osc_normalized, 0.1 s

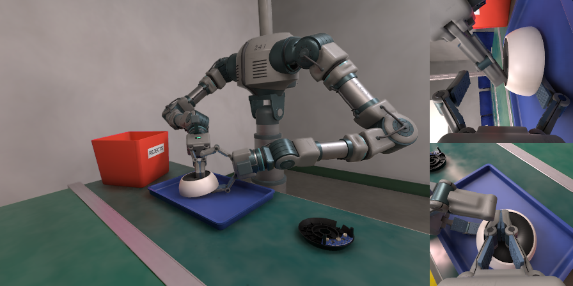R 463 165 67, 44 71 -55, 85 -52 0, 0. L 449 170 62, 76 -62 -20, -15 13 -98, 96. Camera 768 681 264, -56 -80 -19, -81 58 -6

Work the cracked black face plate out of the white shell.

[0.002, 0.009, 0.000, 0.000, 0.000, 0.000, 1.00, 0.000, 0.001, 0.000, 0.000, 0.000, 0.000, -0.99]
